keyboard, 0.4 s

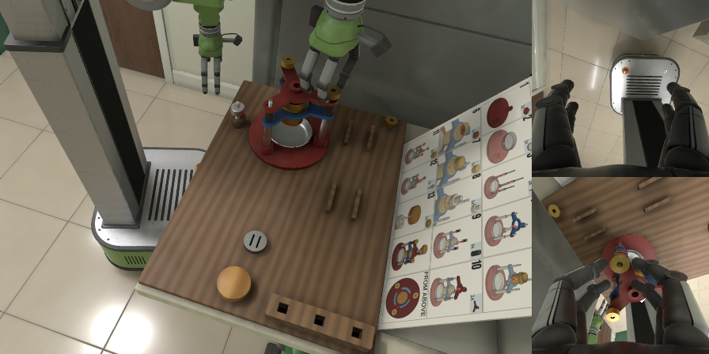R 140 491 565, 0 100 0, -63 0 -78, 31, tips 19 -24 146, 18 24 147, -18 24 146, -18 -23 147. L -117 831 984, 0 100 0, 2 0 -100, 126, tips 18 74 147, 18 -74 147, -18 -74 147, -18 74 147. Base. Camera 1526, 5 81 58, 100 -6 0

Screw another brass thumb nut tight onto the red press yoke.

R> a3 s9 q33
